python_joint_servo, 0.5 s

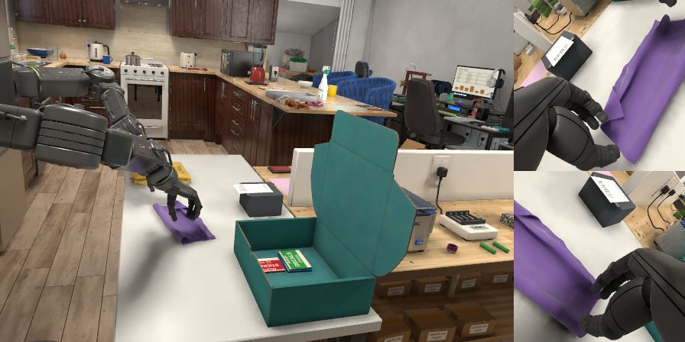R joints 93 37 -113 106 48 -49 70, 546 -83 851, 1 1 -100, 94 34 1, 27, tips 13 20 105, 18 59 105, 3 61 105, -11 61 102, -23 63 92. L joints 92 45 -113 119 39 -59 83, 499 117 850, 2 -1 -100, -98 20 -2, 28, tips 12 -19 105, 17 -60 106, 3 -59 105, -11 -60 102, -23 -61 92. Torso joints 673. Base. Camera 432 -1029 1302, 30 90 -31, 96 -28 9
right.servo_j([1.617, 0.644, -1.970, 1.852, 0.834, -0.856, 1.225])
right.gripper.move(0.027)
right.move_thumb(0.013, 0.020, 0.105)
right.move_index(0.018, 0.059, 0.105)
right.move_middle(0.003, 0.061, 0.105)
right.move_ring(-0.011, 0.061, 0.102)
right.move_little(-0.023, 0.063, 0.092)
left.servo_j([1.603, 0.777, -1.978, 2.082, 0.686, -1.032, 1.450])
left.gripper.move(0.028)
left.move_thumb(0.012, -0.019, 0.105)
left.move_index(0.017, -0.060, 0.106)
left.move_middle(0.003, -0.059, 0.105)
left.move_ring(-0.011, -0.060, 0.102)
left.move_little(-0.023, -0.061, 0.092)
torso.move(0.673)
base.move(0.000, 0.000, 0.000)

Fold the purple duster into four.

right.servo_j([1.533, 0.612, -1.983, 1.812, 0.714, -0.865, 1.334])
right.move_index(0.018, 0.060, 0.105)
right.move_middle(0.003, 0.060, 0.105)
right.move_ring(-0.011, 0.059, 0.102)
right.move_little(-0.024, 0.062, 0.092)
left.servo_j([1.492, 0.604, -1.961, 2.006, 0.621, -1.298, 1.818])
